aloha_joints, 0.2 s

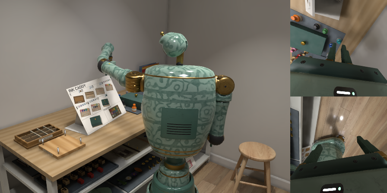R joints 1 -1 -4 103 38 -118 43, 351 -215 656, 0 0 -100, 0 -100 0, 110. L joints 106 49 -81 48 131 -131 22, 580 493 1069, -1 0 -100, 42 91 0, 17. Torso joints 299. Base. Camera -1323 103 1573, 94 5 -32, 6 -100 2
[1.854, 0.847, -1.417, 0.831, 2.295, -2.292, 0.382, 0.15, 0.020, -0.023, -0.064, 1.802, 0.662, -2.061, 0.752, 1.00, 0.299, 0.000, 0.000, 0.000]

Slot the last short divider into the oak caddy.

[1.803, 0.789, -1.419, 0.901, 2.281, -2.245, 0.412, 0.15, 0.020, -0.023, -0.064, 1.802, 0.662, -2.060, 0.752, 1.00, 0.299, 0.000, 0.000, 0.000]
